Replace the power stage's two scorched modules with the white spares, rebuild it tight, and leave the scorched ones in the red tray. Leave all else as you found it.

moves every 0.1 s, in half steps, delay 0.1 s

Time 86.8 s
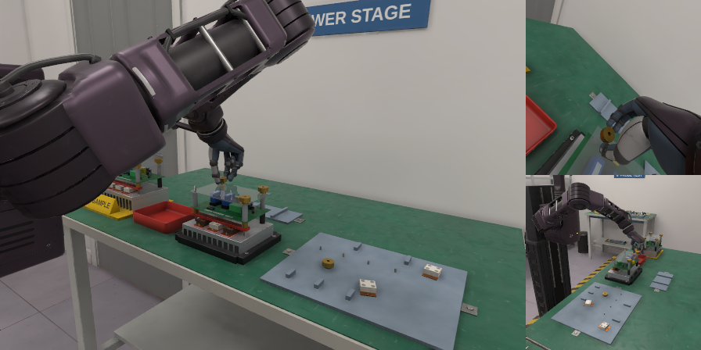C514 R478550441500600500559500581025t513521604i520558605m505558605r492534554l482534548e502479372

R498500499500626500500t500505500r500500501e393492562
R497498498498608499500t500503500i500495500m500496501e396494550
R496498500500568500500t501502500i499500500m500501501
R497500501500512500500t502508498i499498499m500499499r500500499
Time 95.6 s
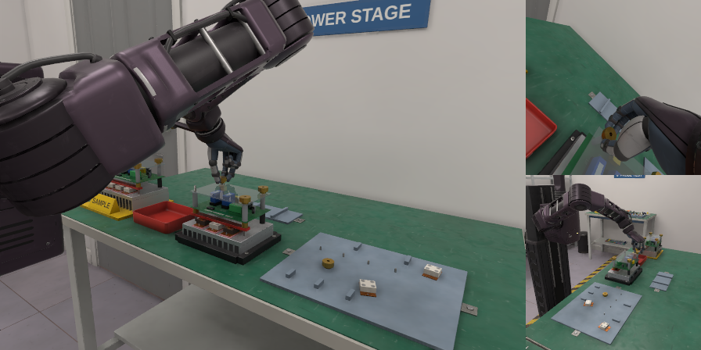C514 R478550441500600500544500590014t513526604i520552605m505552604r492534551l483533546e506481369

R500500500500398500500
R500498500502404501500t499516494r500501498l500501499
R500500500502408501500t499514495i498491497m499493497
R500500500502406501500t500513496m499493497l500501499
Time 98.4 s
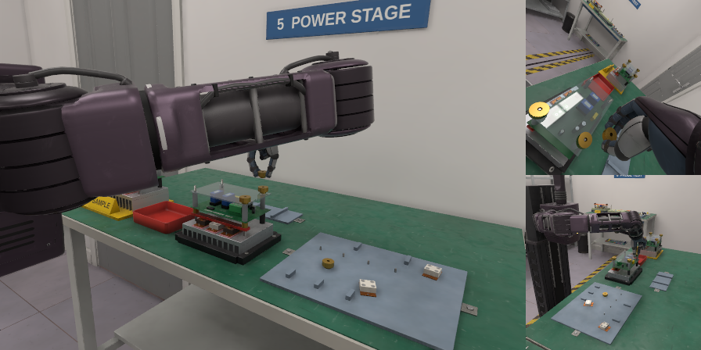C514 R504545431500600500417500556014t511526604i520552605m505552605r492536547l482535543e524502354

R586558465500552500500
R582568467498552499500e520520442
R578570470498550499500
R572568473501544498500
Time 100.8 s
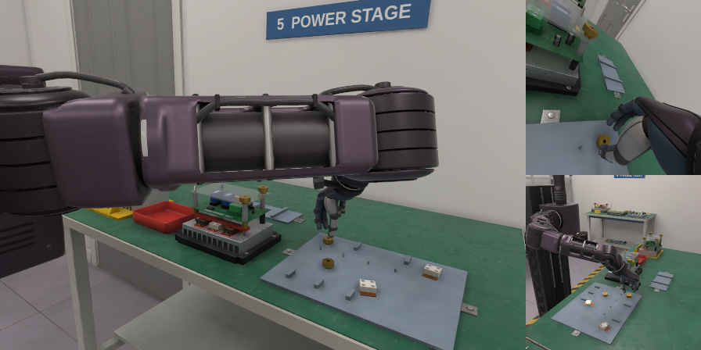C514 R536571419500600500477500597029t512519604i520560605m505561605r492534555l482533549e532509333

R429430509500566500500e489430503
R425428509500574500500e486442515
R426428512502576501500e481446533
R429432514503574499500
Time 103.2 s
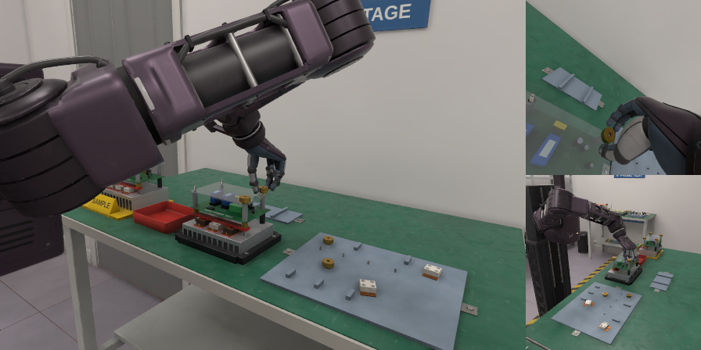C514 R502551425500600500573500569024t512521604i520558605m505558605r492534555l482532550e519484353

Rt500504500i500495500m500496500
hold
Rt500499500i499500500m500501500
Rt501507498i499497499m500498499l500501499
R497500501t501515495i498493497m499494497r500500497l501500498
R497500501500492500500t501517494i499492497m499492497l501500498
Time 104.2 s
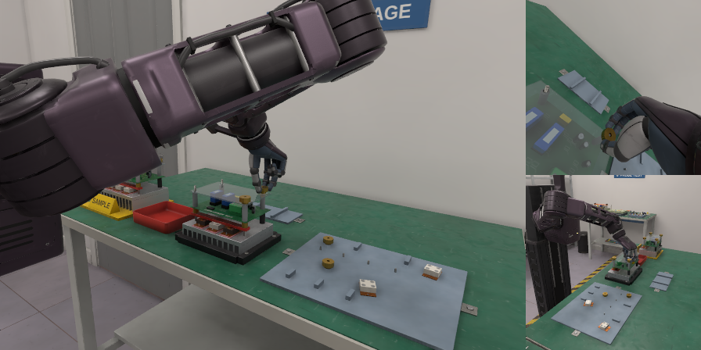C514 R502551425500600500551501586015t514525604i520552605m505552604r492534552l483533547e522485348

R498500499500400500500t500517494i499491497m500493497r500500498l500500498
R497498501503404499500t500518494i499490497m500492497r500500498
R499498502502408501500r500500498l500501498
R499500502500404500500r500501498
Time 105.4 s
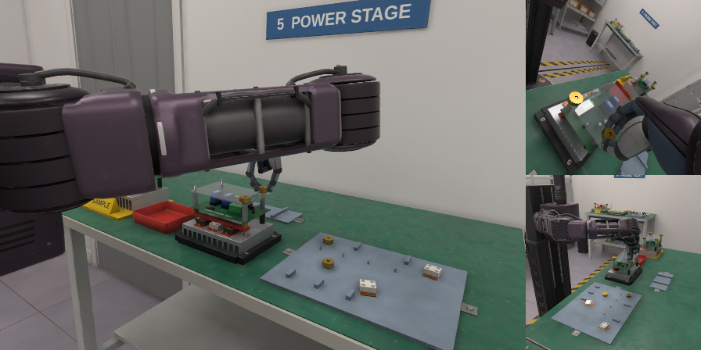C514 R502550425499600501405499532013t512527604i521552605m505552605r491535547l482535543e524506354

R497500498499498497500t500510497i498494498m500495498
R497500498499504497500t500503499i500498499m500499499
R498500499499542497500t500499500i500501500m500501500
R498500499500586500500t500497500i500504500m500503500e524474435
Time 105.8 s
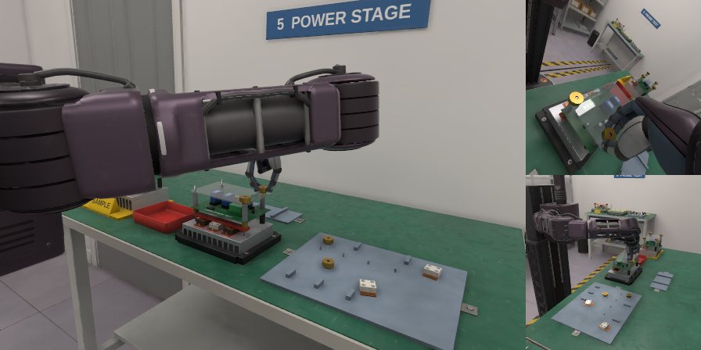C514 R502551425500600500405500532015t512526604i520552605m505553605r491536547l482535543e524506354

R498498499502610501500t501497500i500504500m500504500
R497498501502612501500e509436442
R497498501502604501500m500501500
R496498500502596501500t500498500i500501500m500501500r500500503l500499503
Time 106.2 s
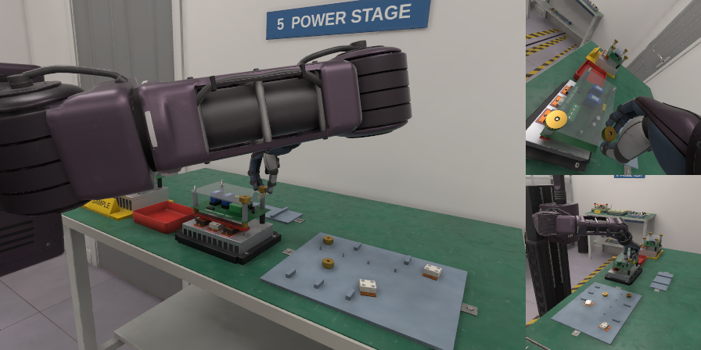C514 R502551425501600500443501582022t512523604i521557605m505557604r491536547l482535543e528499343

R495498497500590500500i499501500r500499503e483444497
R496498500499594502500m501501501r500499506l501499505e492484509
R499498502502600501500r500500503l500500503e495508525
R501498503503608499500r500500503l500500502
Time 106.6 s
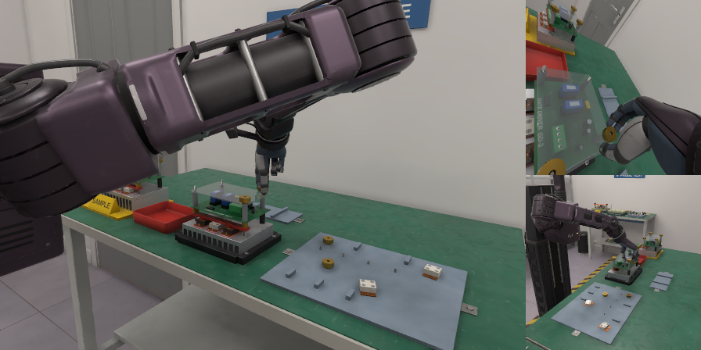C514 R501551424500600499502501600024t512521604i520558605m505558605r491535551l482534546e525488341

R498498503503616499500l500500501e462472568
R496498502500622500500r500500502l500500501e437448586
R496498502500624500500e409424595
R498498499498624499500t500504501i500497501m500494500r500499502l501499502e387420596
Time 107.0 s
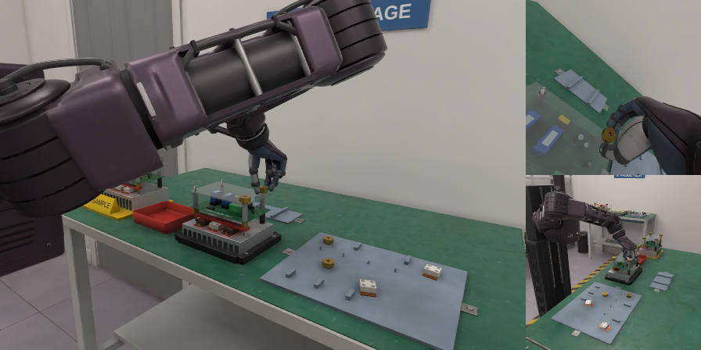C514 R502551425499600500570500571025t512521604i520558605m506558605r491535554l481534549e519484353

R500496500499624497500e379436591
R498496499499602497500t500504500i500495500m500495500
R497496501500560500500i500498499m500499499e454494538
R500498500500498500500t502509497i499496498m499496498r500500499l500500499
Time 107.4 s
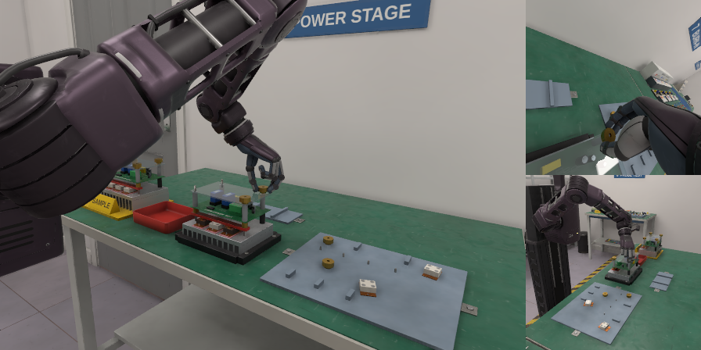C514 R502551425500600500600500500018t512523605i520555606m506553606r491534556l482533550e499473369

R500500500500436500500t502515495i499494498m499493497r500500497l501500498
R498498499500396500500
R498498499499378502500t502516495i499494499l501500498e587518416
R497498501500376500500t501518494i499492498m500494497r500500498l501500498e607556405
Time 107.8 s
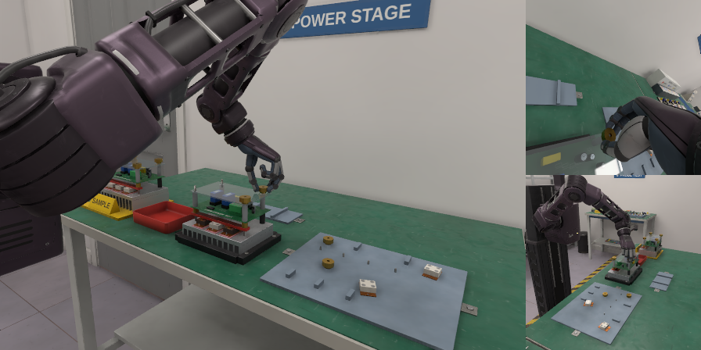C514 R502551425500600500596500528014t513525604i520553605m505551605r491534553l483532549e503472365

R500498500500374500500t501519494i499491497m500492497r500500498l500500498
R500498500501382498500r500500498l500500498
R497498501500390500500t501520493i499490497m500492497r500500498l500500498
R496500500499398502500t500519493r500500498
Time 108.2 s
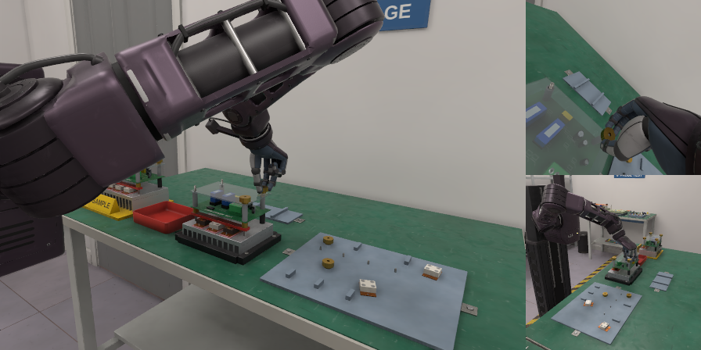C514 R502551425500600499544500590013t513526604i520553605m505551605r492533551l482533546e520481348

R498500499501404503500e522526471
R498498499502410501500t500517495m500492497r500501498l500501499
R497498501501414498500t501516495i498491497m500493497l500501499
R498500499501406498500t500515495l500501499
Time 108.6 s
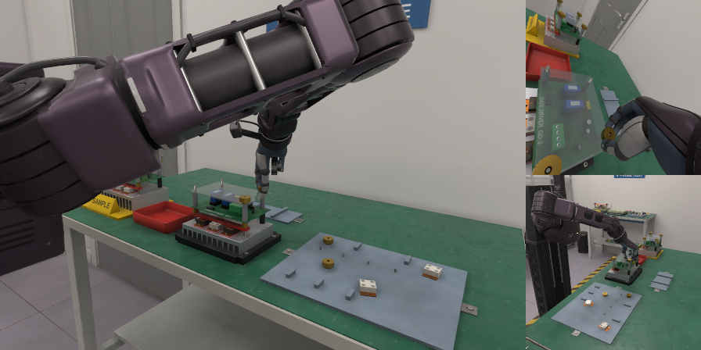C514 R502550425500600499481501598013t512526604i520553605m505551605r492534549l482533545e525486341

R498500499500400500500t500512496i499494498m499495498r500501499l500501499
R498500499500390500500t500510497e495560553
R498500499500384500500t500509497i499494498m500495498
R497498498502408501500t500504499i499497499m500498499
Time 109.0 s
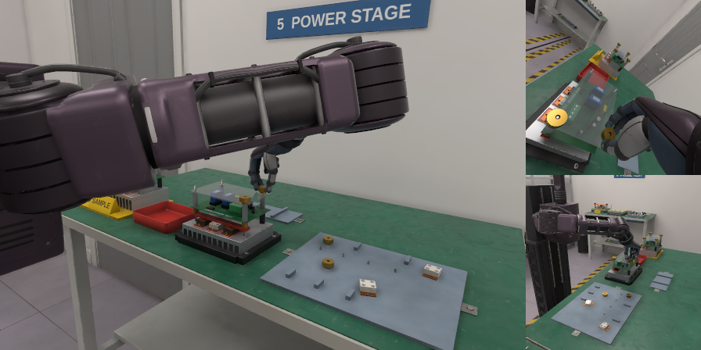C514 R502550425500600499432500573014t512526604i520553605m505552605r492535548l482534543e527500346

R497498498502452501500t500499500i499500500m501500500r500499500
R498498499501516498500t500498500i500503500m500503500
R498500499499574497500t500496500i500504500m500504500e520474447
R499500497499608497500i500504500m500504500
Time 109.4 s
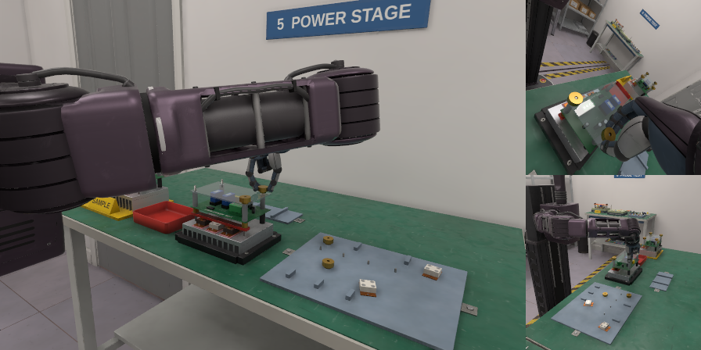C514 R502550425499600500405499532017t512524604i520554605m505553605r492534548l482534543e525504353

R497498498500614500500t500497500i500502500e510436436
R495498501502604501500e492418463
R495498501502592501500m500501500r500500501l500500501
R496496500502582501500r500500503l501498502
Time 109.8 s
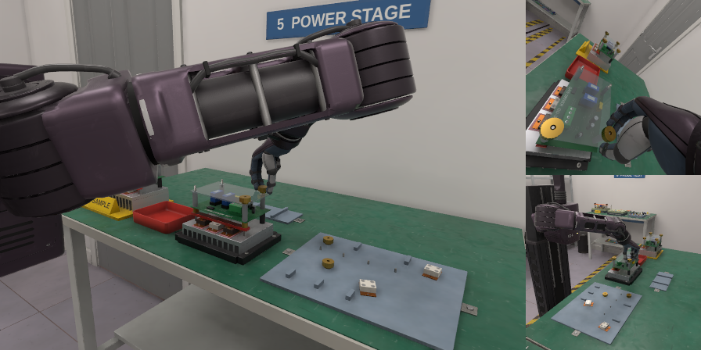C514 R502551425501600499446501584024t512521604i520558605m505557605r492534548l482534543e527493342

R497498498500578500500m500501500r500499503l500499504e474444508
R497498498500584500500r500500505e488484512
R497500501502590501500l500500502e500518519
R501498503503600499500l500500501
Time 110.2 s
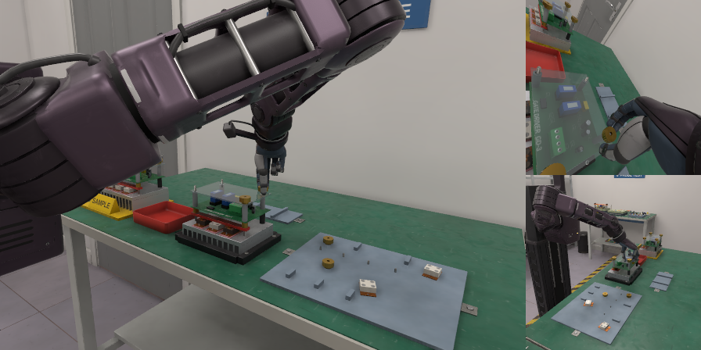C514 R502551424500600499499501600025t512520604i520558605m505558605r492533551l482533546e522481343

R499498502502612501500r500500502l501500503
R496498502500620500500l500500501e448474581
R495498501500624500500l500500501e417448593
R497498501498624499500t500505500i500496500m500495500l500500501e389434597
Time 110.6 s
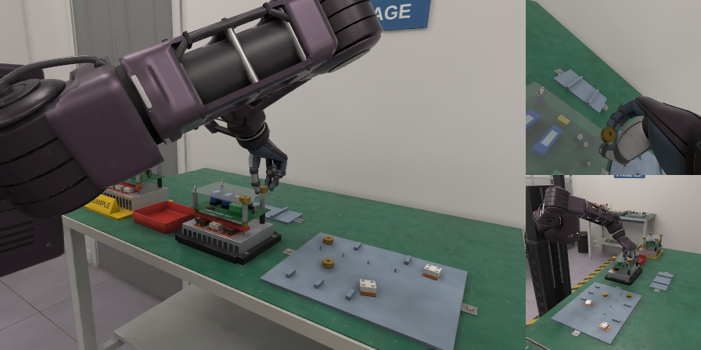C514 R502551425499600500563500578025t512520604i520558605m505558605r492534555l482533549e518481353

R500498500499626497500e390454591
R497496501501602498500t500505500i500496500m500494500e418480568
R497498501500558500500t501502500i501500500m500499500
R500498500500498500500t502508498i500498499m500497498r500500499l500500499
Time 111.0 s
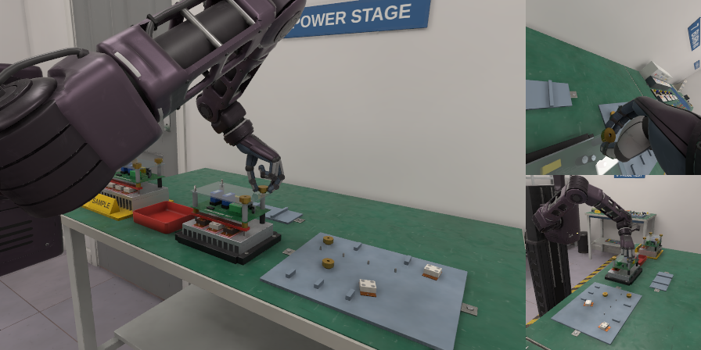C514 R502551425500600500600500500018t512523605i520554605m505554606r492534555l482533550e499473369

R501500498500436500500t502515495i499494498m499493496r500500498l500500498
R498498499500394500500t502520493i498492498m499491496r500500497l501500498
R497500498499378502500i499494498l501500498e591526417
R498498499500376500500t500519493i499493498m500491497r500500498l501500498e608558404
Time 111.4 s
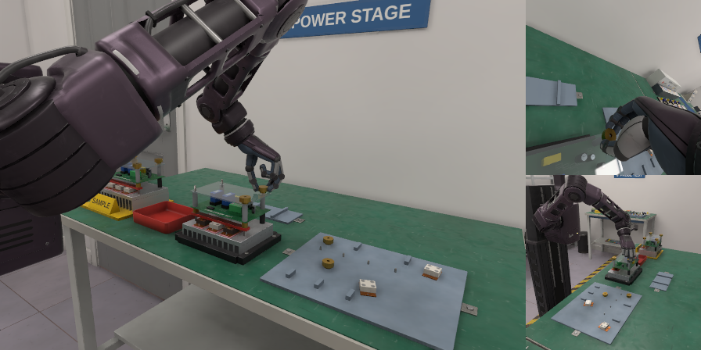C514 R502551425500600500596500528014t514525604i519552604m505552604r492534553l482533548e503471365

R501498498500376500500i499492497r500500498l500500498e602572402
R501498498501380498500t499518493r500500498l500500498
R501500498500388500500t498518493m500491496r500500498l500500498
R498500499500396500500
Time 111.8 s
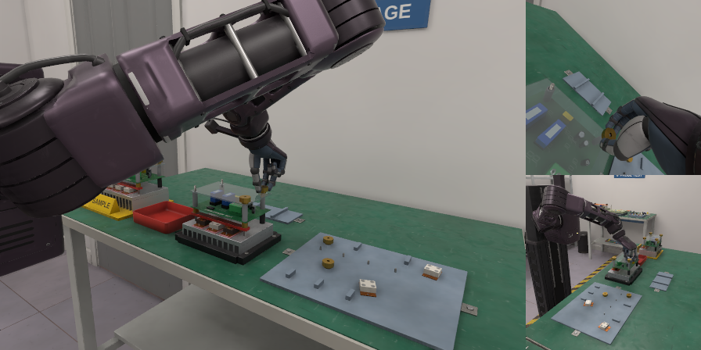C514 R502550425500600499545501589013t515526604i519552604m505552605r492533551l482533546e521482348

R500500500500404500500t497517494r500501498l500501498e517520471
R500498500502410501500
R502498501502412501500
R502500501502406501500
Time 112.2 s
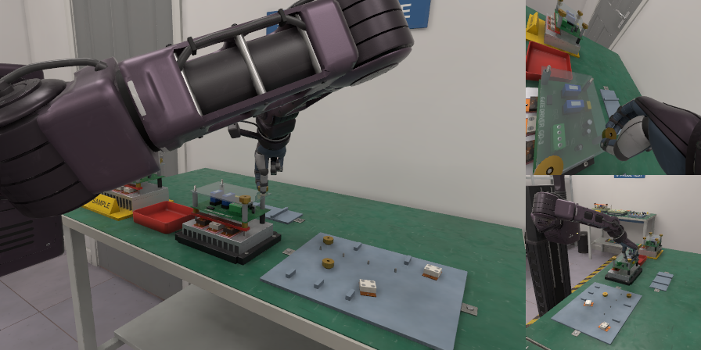C514 R501551425501600499481501598013t514526604i519552604m505553605r492534548l482534544e525487341

R500498500502400501500t497518494r499501499l500501499
R500498500502390501500e495556553
R500500500502384501500
R499498502502410501500
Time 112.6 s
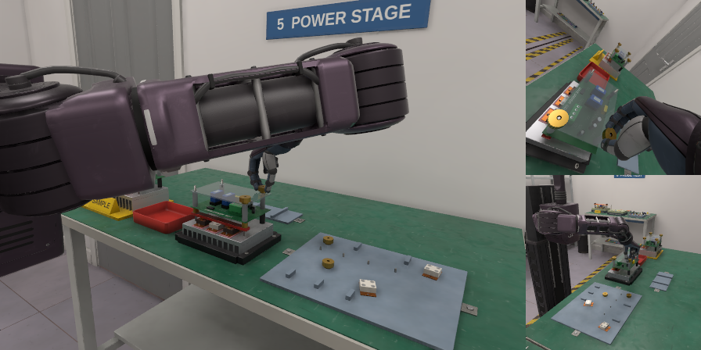C514 R502550424501600499425501566014t513527604i519552604m505553605r492535547l482535543e527501346

R499498502501454503500
hold
hold
R499498502501498498500t498515494i499493498r500501500
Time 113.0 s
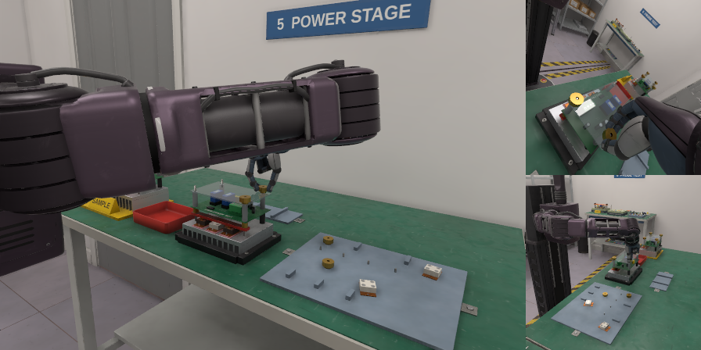C514 R502550424500600500405500532014t512527604i519552604m505553605r491535547l482535543e524505354

R499500502501504498500t499507498i500497499m500495498
R499500502501542498500t500499500i500501500m500501500r500499500
R499500502500588500500t500498500i500503500m500503500r500499500e523468434
R500498500500614500500t500496500i500504500m500504500
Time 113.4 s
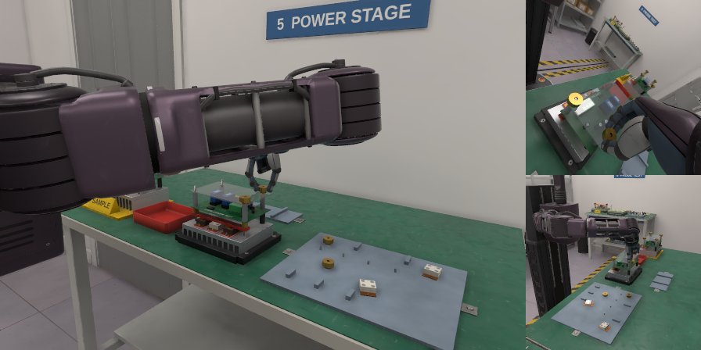C514 R502551425501600500408501539016t512525604i520553604m505554605r492535547l482535543e525504352

R497498501502614501500t500497500e503426444
R496498500502602501500
R496496500502588501500t500498500
R496496500502580501500r500500502l500499501
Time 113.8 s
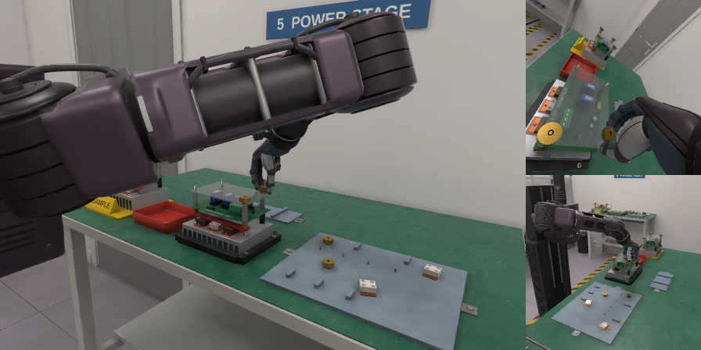C514 R502551425501600500451501587022t512522604i520557604m505558605r492535547l482535543e526491342

R497498498500582500500i500501501r500499505l500498504e481460509
R496500500500590500500t501499500r500499504l500499503e494498518
R499498502502596501500l501499505
R500498504502608501500i500501500r500500502e474488552
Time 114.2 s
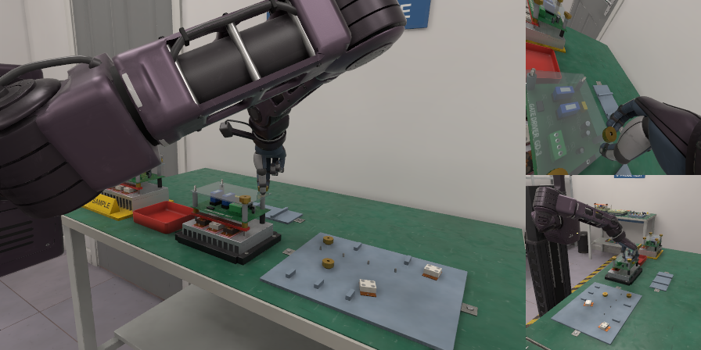C514 R502551424500600499513501599025t512521604i520558605m505558605r492534551l482533546e523483343

R498498503502618501500l500500503
R496498502501624498500r500500502e434464589
R497500501500624500500t500505500i500495500m500495500r500500503l500500501e405444595
R498498499498624499500i500495500r500500502e389444593
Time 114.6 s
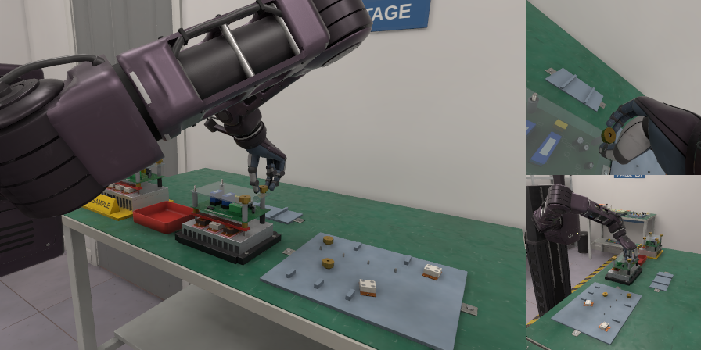C514 R502551425499600500577500563025t513520604i520558605m505558605r492534553l482533549e515480355

R498498499500618500500i500495500m500495500e401470581
R497498501501580498500t500502500i500499500m500500499
R497498501500532500500t501508498i499497499m500498499r500500499l500500499
R498498499500464500500t502516495i499494498m500494497r500500497l501500498
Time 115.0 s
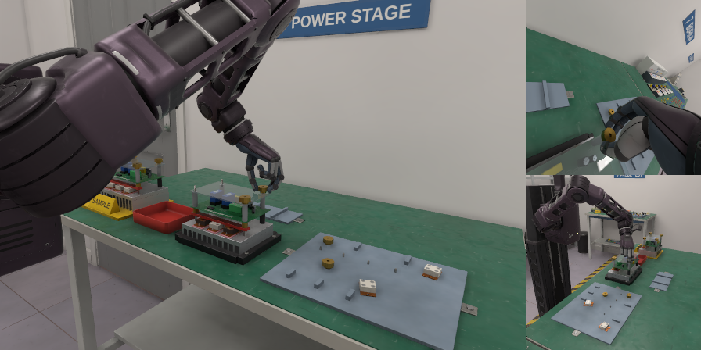C514 R502550425500600501600500495018t512523605i520553605m505553605r492534555l482533550e498473370

R500498500500412500500t502510497i499497499m500496499e537482450
R498498499500384500500t502511497i499496499m500497499r500500498l501500498e574504425
R498500499500376500500t502513496i499495498m499496498r500500498l500500498e607546410
R498500499500376500500t501515495i499493497m499495497r500500498l500500498e614574402
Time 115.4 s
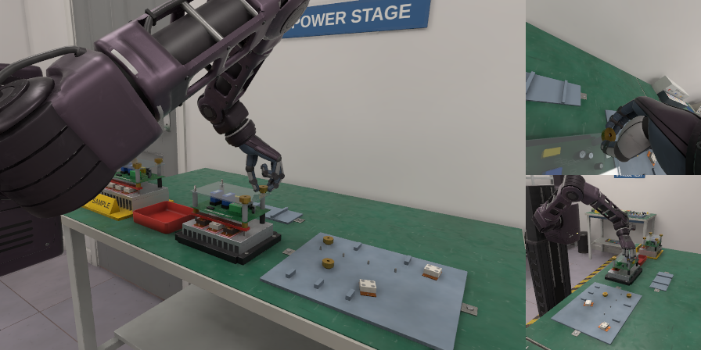C514 R502550425500600500593500538015t512525604i519553605m506552605r492534553l483533548e504471363

R500498500500376500500m500494497r500500498l500500498
R500498500500386500500t501517494i499491497r500500498
R497498501500394500500t500517494r500500498l500501498
R497498501500402500500t500518494i499490497m500493498r500501498e521522464
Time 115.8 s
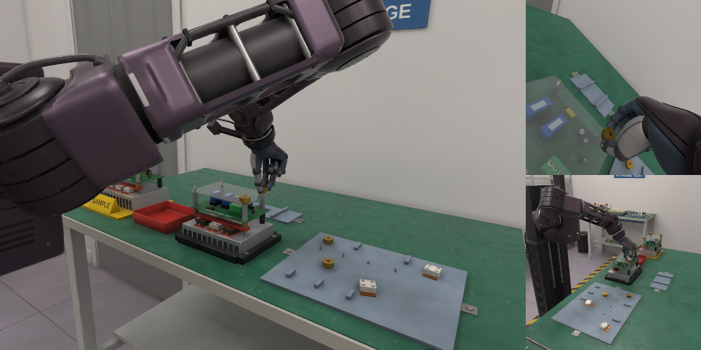C514 R502551425500600499536501593014t513526604i519553604m505551604r492533550l482533545e522483346

R497498501502408501500
R497498501502414501500
R497498501500410500500
R498498499500404500500t500517494m499492497r500501499l500501499e512566519
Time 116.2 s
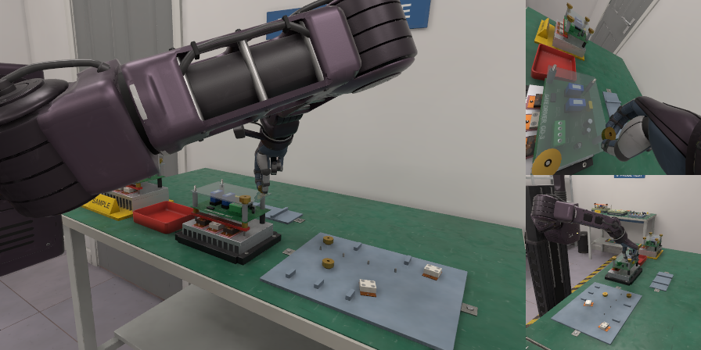C514 R502551425500600499481501598014t512526604i519553605m506552604r492534548l482534544e526490341

R498498499502394501500
R498498499502386501500
R496498500500392500500t500511496i499493498m500495498e475538574
R496498500500428500500t500502499i500498499m500499499
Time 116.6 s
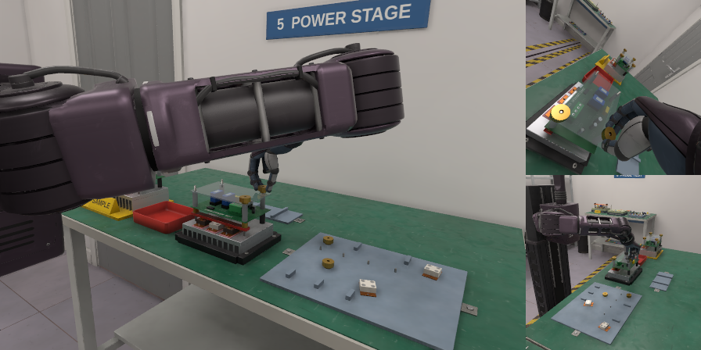C514 R502550425500600500419500559013t512527604i520554605m505552605r492535547l482535543e527502348

R497498498501482498500t500498500i500502500m500501500
R499498497501548498500t500497500i500504500m500504500
R499498497499594497500i500504500m500504500e524466433
R498500499500614500500t500498500i500502500
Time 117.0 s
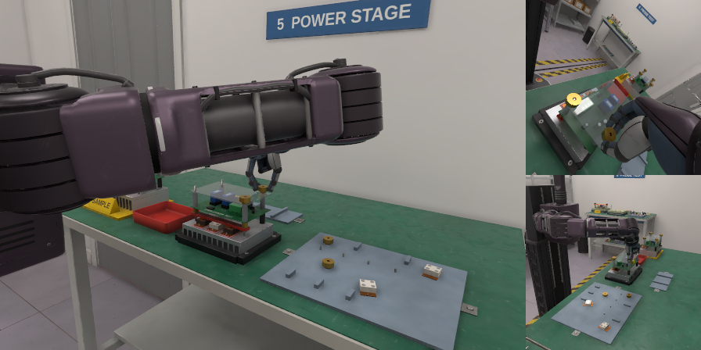C514 R502550425500600500410500543018t512524604i520556605m505554605r492535547l482535543e525504351

R495498501501612498500i500499500e499420451
R495498501503600499500i500499500
R496496500502586501500t500499500m500501500r500500501l500498502e470406492
R497500498501578503500i500501500r500499505l501498503e473434503
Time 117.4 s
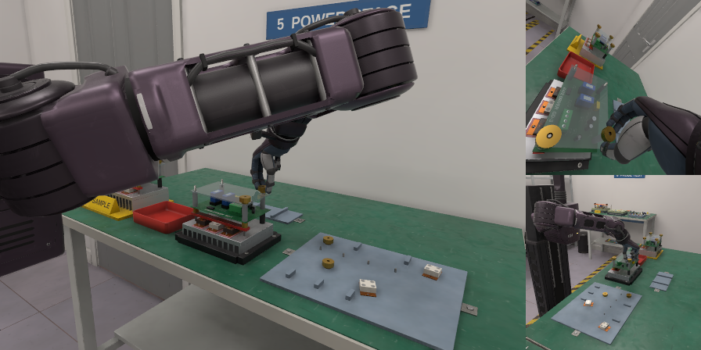C514 R502551425501600499454501589022t512522604i520557605m505557605r492535547l482535543e526490342

R497500498499582502500t501498501m500501501l500499504e485470510
R497498501500590500500e500512516
R499498502503600499500m500501500r500500502l500500502
R501498503503610499500
